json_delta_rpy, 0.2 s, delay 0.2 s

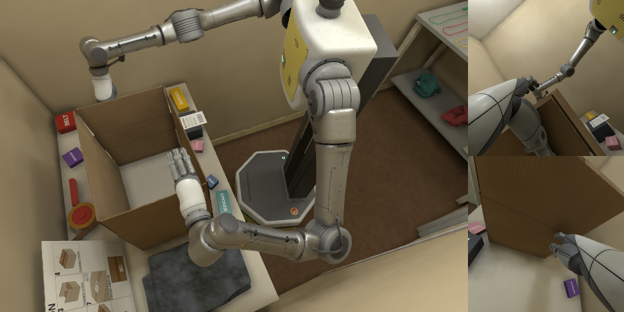R 777 -76 1029, -1 -21 -98, 2 98 -21, 40, tips 30 105 101, 29 155 105, 5 166 110, -19 157 105. L 473 336 1159, 22 -67 -71, -22 67 -71, 104, tips 6 39 115, 25 -142 112, 6 -143 113, -11 -143 108. Base. Camera 383 680 1886, -6 -49 -87, -100 9 2

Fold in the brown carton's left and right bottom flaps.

{"right": {"position": {"x": -1.0, "y": -6.6, "z": 29.8}, "rotation": {"roll": 0.0, "pitch": -0.2, "yaw": 1.5}}, "left": {"position": {"x": 27.2, "y": 14.3, "z": 10.0}, "rotation": {"roll": 1.0, "pitch": 0.6, "yaw": 1.0}}, "base": {"forward": 0.1, "left": -0.1, "turn_left": -0.1}}
